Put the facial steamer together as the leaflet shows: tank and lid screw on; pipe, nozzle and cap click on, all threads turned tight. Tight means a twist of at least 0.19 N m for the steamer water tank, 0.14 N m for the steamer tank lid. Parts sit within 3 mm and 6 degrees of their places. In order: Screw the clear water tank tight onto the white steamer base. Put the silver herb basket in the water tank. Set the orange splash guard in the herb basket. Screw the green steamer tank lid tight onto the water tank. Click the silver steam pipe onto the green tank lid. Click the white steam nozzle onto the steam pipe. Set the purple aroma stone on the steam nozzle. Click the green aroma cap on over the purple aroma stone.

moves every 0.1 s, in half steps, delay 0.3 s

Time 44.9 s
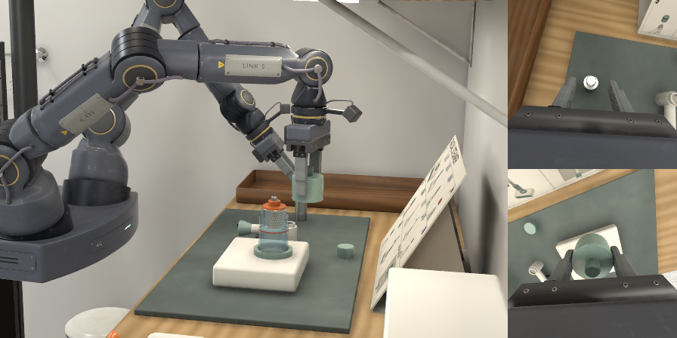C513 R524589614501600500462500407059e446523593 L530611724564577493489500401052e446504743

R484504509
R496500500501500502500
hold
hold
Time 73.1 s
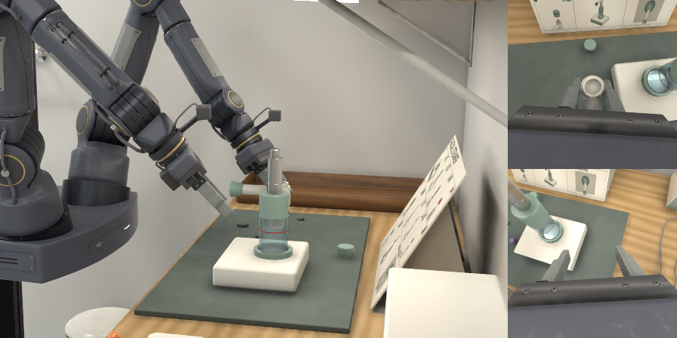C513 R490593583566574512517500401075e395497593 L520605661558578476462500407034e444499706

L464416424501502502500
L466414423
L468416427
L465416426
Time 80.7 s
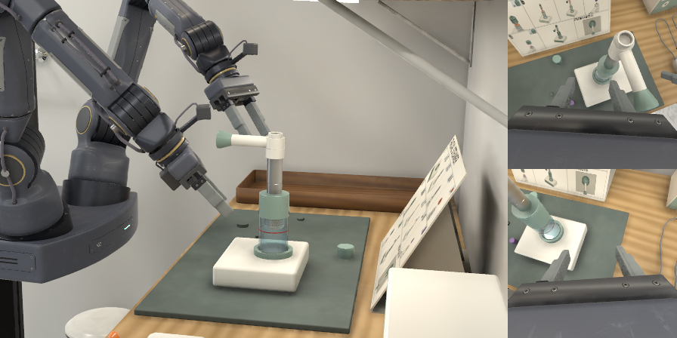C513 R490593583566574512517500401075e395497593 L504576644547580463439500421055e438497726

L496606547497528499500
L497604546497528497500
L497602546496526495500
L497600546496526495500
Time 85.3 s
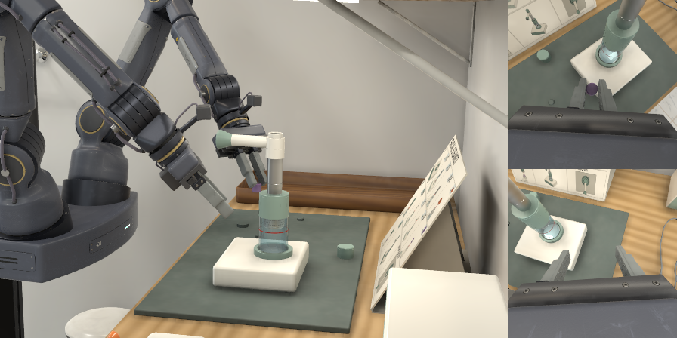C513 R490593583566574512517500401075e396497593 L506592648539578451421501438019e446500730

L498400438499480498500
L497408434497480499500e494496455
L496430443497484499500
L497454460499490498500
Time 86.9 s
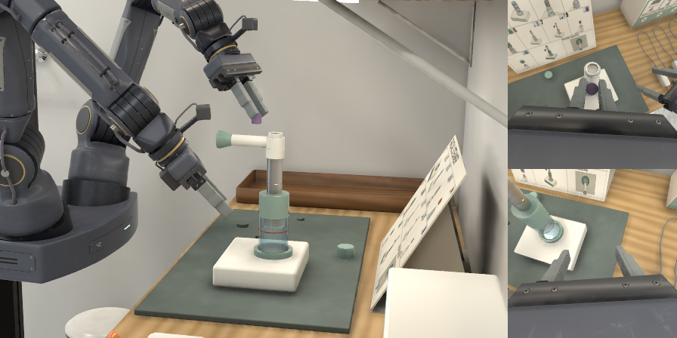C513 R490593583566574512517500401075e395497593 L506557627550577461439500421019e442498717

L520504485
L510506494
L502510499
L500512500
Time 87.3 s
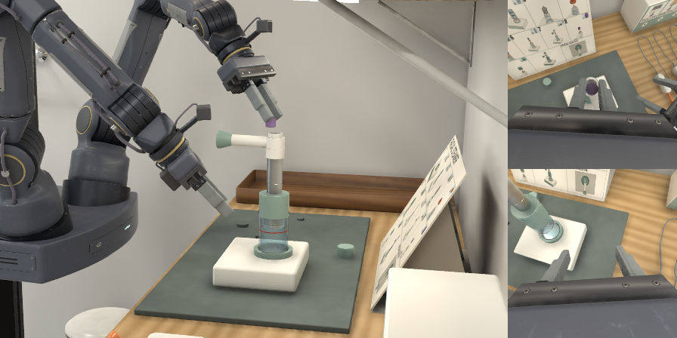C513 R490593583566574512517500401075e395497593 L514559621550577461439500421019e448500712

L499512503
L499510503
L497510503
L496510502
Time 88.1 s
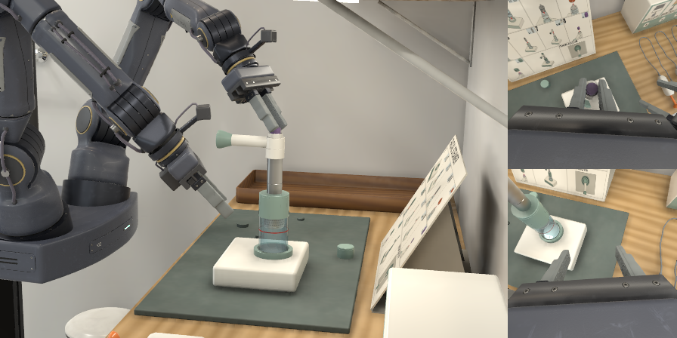C513 R490593583566574512517500401075e395497593 L514563620551577461439500421019e448500711

hold
hold
hold
hold
hold
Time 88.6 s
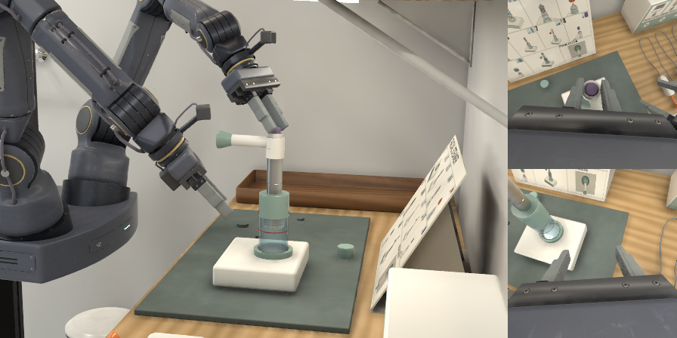C513 R490593583566574512517500401075e395497593 L514563620551577461439500421041e448501710

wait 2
L482478518
L465462540
L463470574
L477500596500502500500
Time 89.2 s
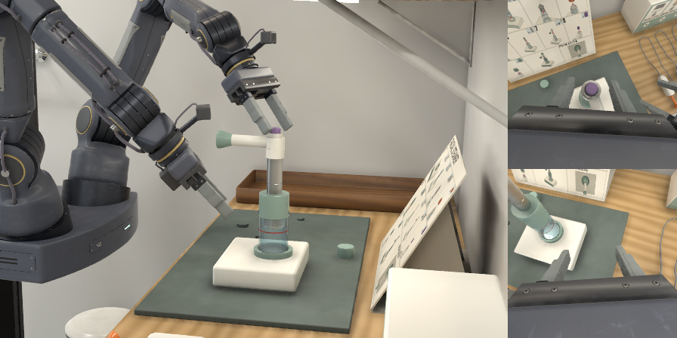C513 R490593583566574512517500401075e395497593 L514563620551577461439500421057e447500712

L501536601500504500500
L521562589500506500500
L543580567500506500500
L555588544499504498500
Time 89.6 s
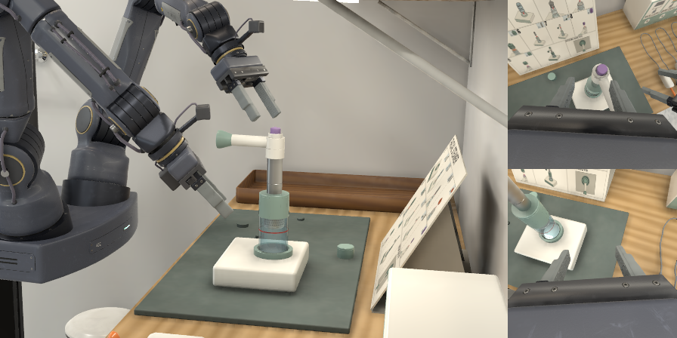C513 R490593583566574512517500402075e395497593 L508560635551576460438500422057e440497726

L562592531499504498500
L564590519
L567590516499504498500e571532473
L568592513499504498500e576540475
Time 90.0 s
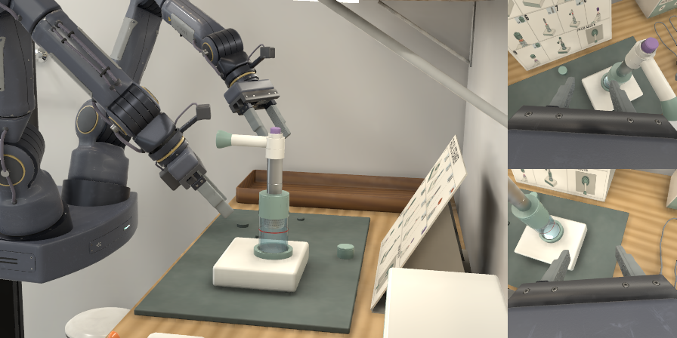C513 R490593583566574512517500401075e395497593 L518577648550576458435500424057e446500728

L569594515499504498500e581550482
L571594514497504499500e583560487
L568594513497504499500
L565588512499504498500
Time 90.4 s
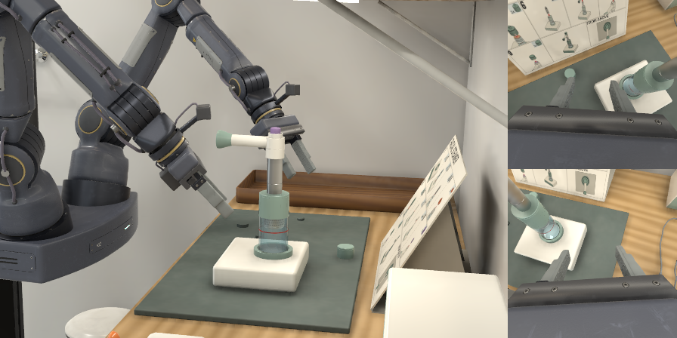C513 R490593583566574512517500401075e395497593 L530594651549576456433500426057e457505724

L557574511499504498500
L545560510
L522530506
L507510501
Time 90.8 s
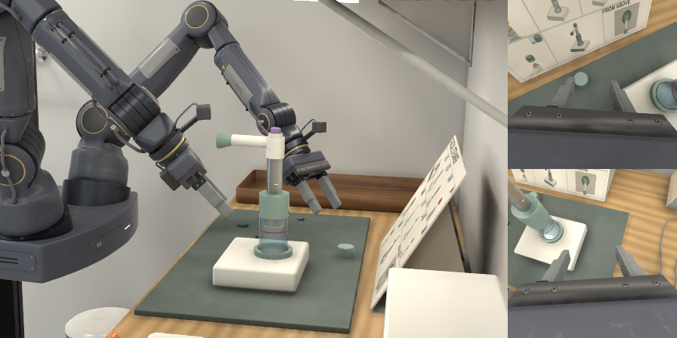C513 R490593583566574512517500401075e395497593 L546616653548575454431500428057e477523723

hold
hold
hold
hold
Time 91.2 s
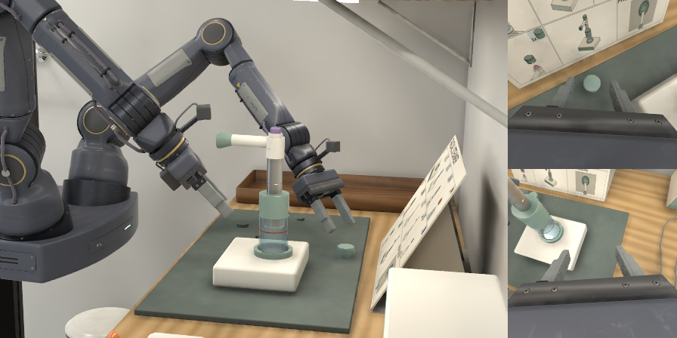C513 R490593583566574512517500401075e395497593 L551622654548575453430500428057e480527724

hold
L497496499
hold
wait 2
L506516493500502500500
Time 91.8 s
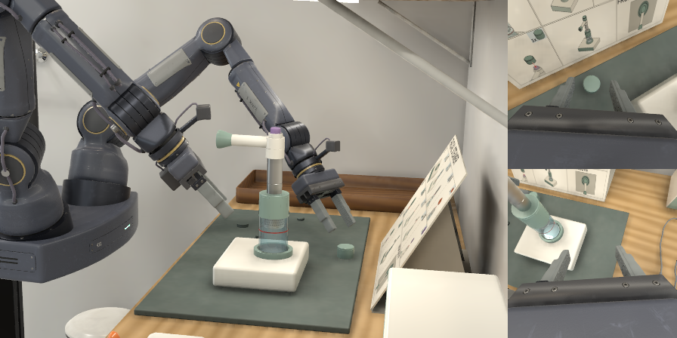C513 R490593583566574512517500401075e395497593 L551621654548575453430500428057e480527724

L514536486
L515550485
L511548489
L504538494
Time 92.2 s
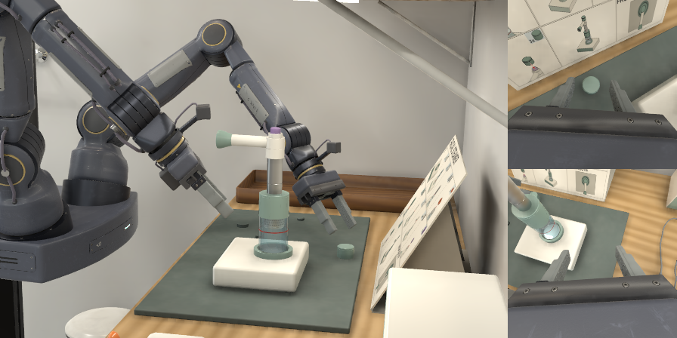C513 R490593583566574512517500401075e395497593 L552625653547575453430500429057e483530723

L500526500
L498514501
hold
hold
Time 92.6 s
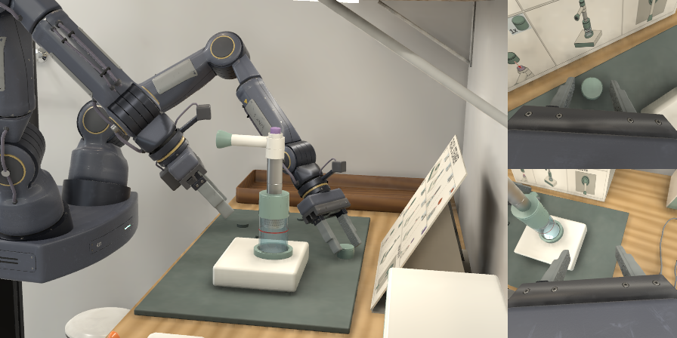C513 R490593583566574512517500401075e395497593 L554633651547575453430500429057e486535719

hold
L498498501500500500468
hold
hold
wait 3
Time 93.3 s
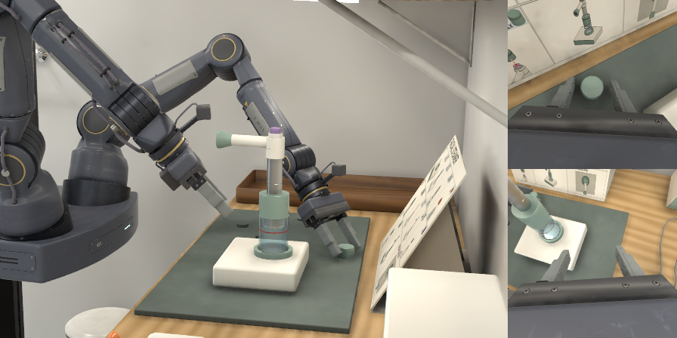C513 R490593583566574512517500401075e395497593 L554634651547575453430500429057e486535719

hold
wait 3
L496470500
L489440500
L468414502500502500500
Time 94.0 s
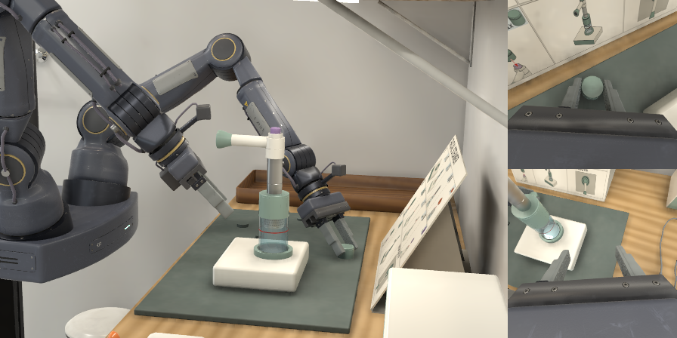C513 R490593583566574512517500401075e395497593 L554634651547575453430500429035e486535719

L447406502500504500500
L434402503500504500500
L427404502500504500500e432428524
L424406503500506500500e426434526
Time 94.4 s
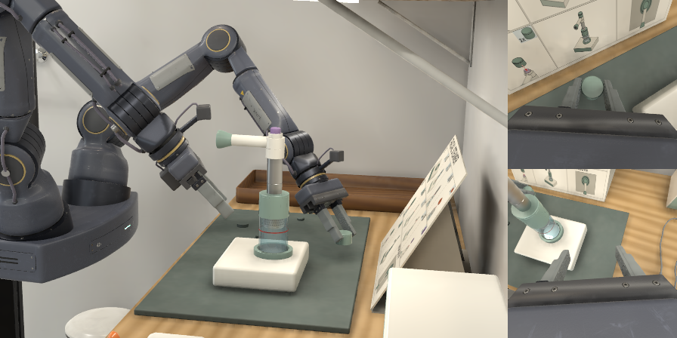C513 R490593583566574512517500401075e395497593 L550622651547575453429500429035e479525723

L421406502e425440533
L422410500500506500500e428452534
L426408494e430458531
L427406480501506502500e434464523
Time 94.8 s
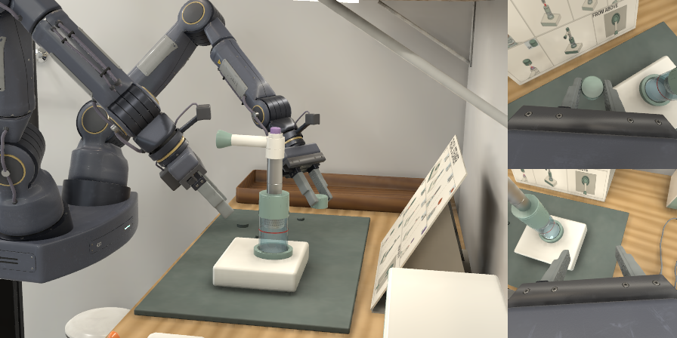C513 R490593583566574512517500402075e395497593 L535602652546574451427500432035e464511729

L433406469501506502500e443472515
L441406455500506500500
L449408443500504500500
L457412431500504500500
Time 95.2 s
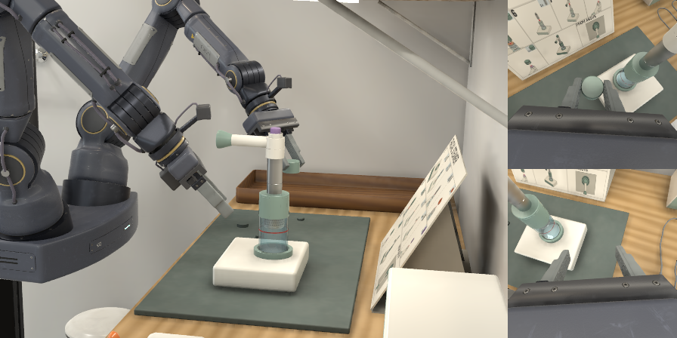C513 R490593583566574512517500401075e395497593 L520583649544575450424500434035e450503734

L464418428500504500500
L472432438500504500500
L479452455
L488474477
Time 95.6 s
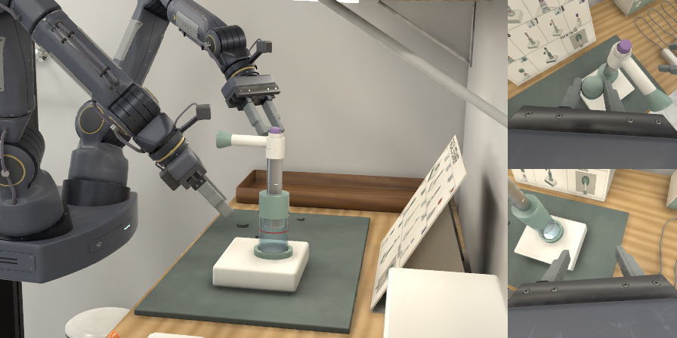C513 R490593583566574512517500401075e395497593 L510565637542575449423500437035e446500730

L495490493497502499500
L499498503
hold
hold
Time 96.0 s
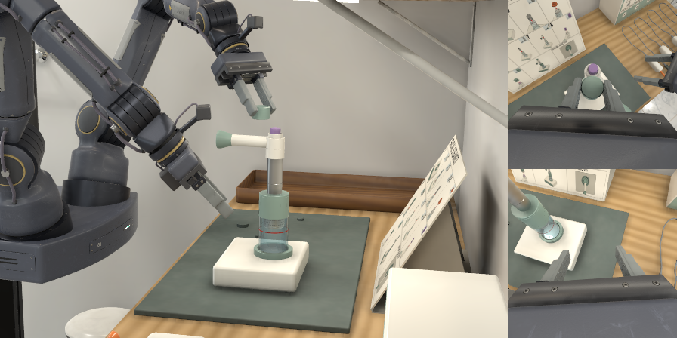C513 R490593583566574512517500401075e395497593 L507556629541575448422500438035e446500728

hold
hold
L499500503
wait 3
L512500482
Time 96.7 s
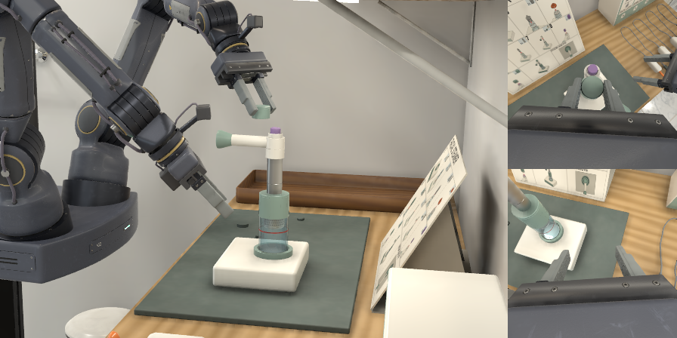C513 R490593583566574512517500401075e395497593 L507556629541574447421500438035e446500728

L526500463500498500500
L532504457
L525504466
L516504481
L507504491
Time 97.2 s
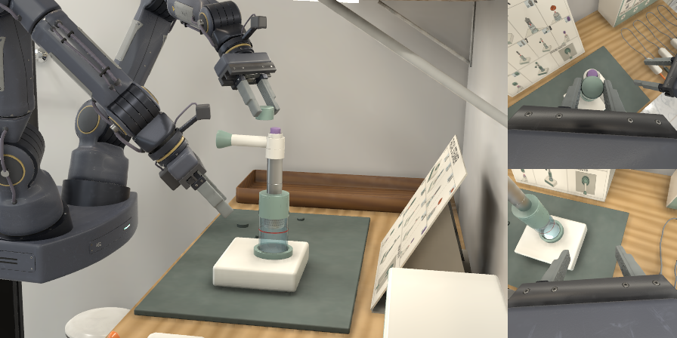C513 R490593583566574512517500401075e395497593 L511557624541575448422500438035e451502722

L501508497
L498512501
L498516501
L498520501
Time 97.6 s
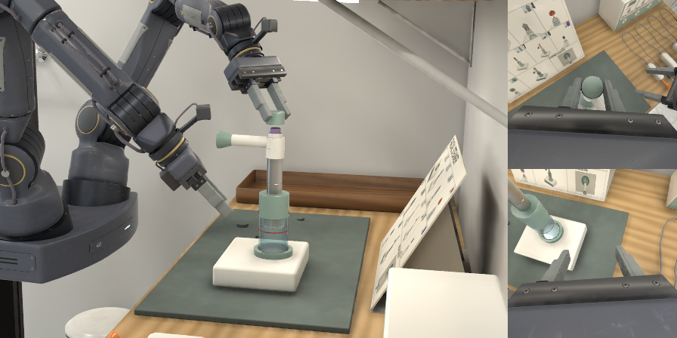C513 R490593583566574512517500401075e395497593 L514558620541575448422500438035e454503719

L498518501
L497514503
L497510503
L498510501
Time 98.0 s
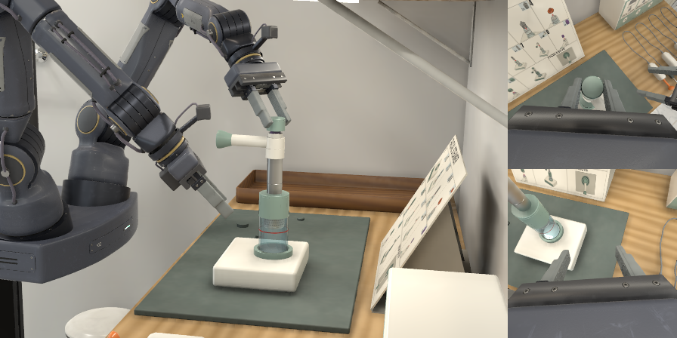C513 R490593583566574512517500401075e395497593 L514562620541575448422500438035e455504719

L498506501
hold
hold
L498514501
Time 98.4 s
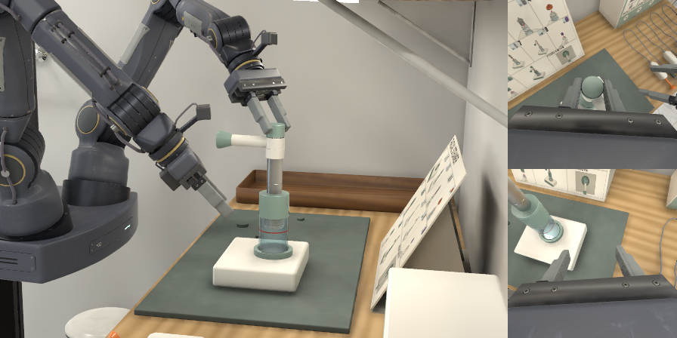C513 R490593583566574512517500401075e395497593 L514564620542574448422500438035e455504719

L498522501
L497530503503500501500
L499536503
L499540503
L498540501
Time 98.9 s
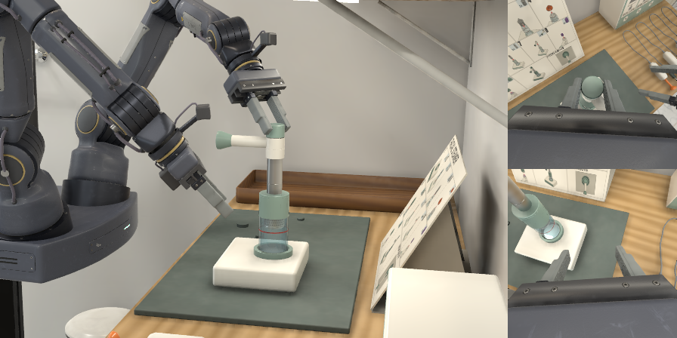C513 R490593583566574512517500401075e396497593 L514564620542573447422500438035e455503719

hold
L498538501
L498528501
L498516501
